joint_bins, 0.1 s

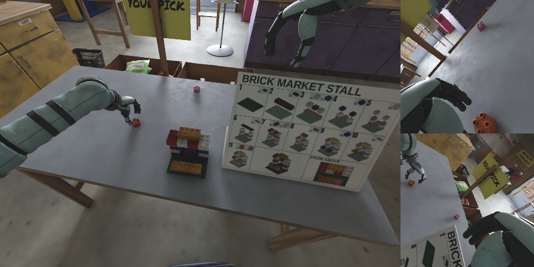R joints 89 68 -27 107 126 -120 73, 520 -198 1122, 0 0 -100, 91 42 0, 52, tips 13 7 104, 18 71 105, 3 71 105. L joints 69 52 -48 80 77 -70 44, 674 212 825, 0 0 -100, -96 28 0, 51, tips 13 -7 105, 18 -71 105, 3 -71 106. Torso joints 163. Base. Camera 201 -6 1271, 64 -6 -77, -7 -100 2

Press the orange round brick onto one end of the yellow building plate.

128 128 128 128 128 128 128 164 128 128 128 128 128 128 128 128 128 126 126 127 126 125 132 126 138 128 123 128 128 132 128 128 132 127 128 128 128 128
